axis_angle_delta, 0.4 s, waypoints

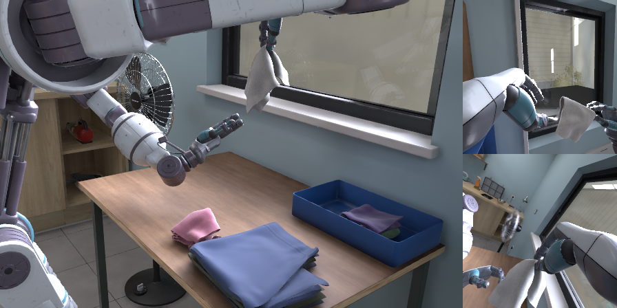R 666 27 526, 12 38 -92, 29 87 40, 0, tips 19 48 155, 31 68 156, 5 66 156. L 613 118 277, 44 -66 61, -83 -56 0, 37, tips 21 -29 153, 30 -87 155, 6 -87 154. Base. Camera -205 -988 619, 56 77 -31, 81 -59 2

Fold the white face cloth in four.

right position: 0.0 0.0 0.0; thumb: 0.3 1.2 -0.3; index: -0.1 -0.7 -0.2; middle: 0.1 -0.6 -0.2
left position: 0.0 0.0 0.0; gripper: 3.7; thumb: 0.0 0.0 0.0
base: 0.0 0.0 0.0
